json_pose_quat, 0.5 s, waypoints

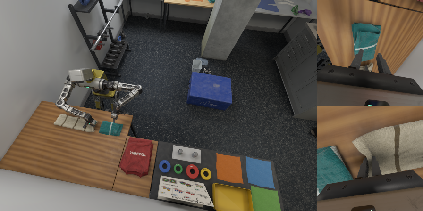R 432 51 850, 11 -7 -99, 0 -100 7, 11. L 370 333 1000, 37 -19 -91, 91 -9 40, 40. Base. Camera 859 855 2361, -48 -6 -87, -17 98 2
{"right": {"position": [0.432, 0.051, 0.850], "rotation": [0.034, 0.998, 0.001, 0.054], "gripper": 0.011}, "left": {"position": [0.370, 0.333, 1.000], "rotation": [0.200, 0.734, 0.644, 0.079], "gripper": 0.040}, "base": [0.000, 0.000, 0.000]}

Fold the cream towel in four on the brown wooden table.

{"right": {"position": [0.435, 0.031, 0.890], "rotation": [0.033, 0.998, 0.000, 0.052], "gripper": 0.005}, "left": {"position": [0.370, 0.333, 0.999]}, "base": [-0.001, 0.000, 0.000]}
